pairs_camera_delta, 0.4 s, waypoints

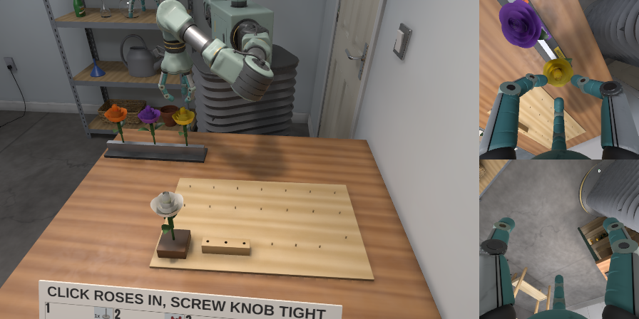R -443 -697 1536, 0 81 58, 34 55 -77, 142, tips 0 -82 147, 71 41 147, -71 41 147. L -186 -203 1035, -1 76 65, 18 -63 75, 44, tips 0 30 146, 26 -15 146, -26 -15 147. Base. Camera 672, 0 -81 -58

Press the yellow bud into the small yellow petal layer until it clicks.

R: position x=+0 y=+0 z=+0 rotation rx=+0.0 ry=-0.1 rz=+0.1 | L: position x=+17 y=-70 z=-31 rotation rx=-4.2 ry=+0.4 rz=-0.4 grip=+1 thumb thumb_x=+0 thumb_y=+0 thumb_z=+0 index index_x=+0 index_y=+0 index_z=+0 middle middle_x=+0 middle_y=+0 middle_z=+0 | base forward=+0 left=+0 turn_left=+0.0
